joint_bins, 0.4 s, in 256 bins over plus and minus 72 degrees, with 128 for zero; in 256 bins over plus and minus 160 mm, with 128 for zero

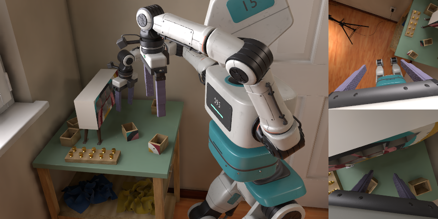R joints -29 97 31 104 87 -88 70, 405 -510 876, 10 -14 -99, -79 -62 1, 74. L joints 152 9 -115 75 -29 99 -123, 372 28 1162, 0 0 -100, 0 -100 0, 128. Torso joints 265. Base. Camera 568 879 1630, -22 -84 -49, -96 27 -4

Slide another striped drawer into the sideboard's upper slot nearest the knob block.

107 154 135 145 137 142 204 148 128 128 128 127 128 128 128 255 127 128 128 128
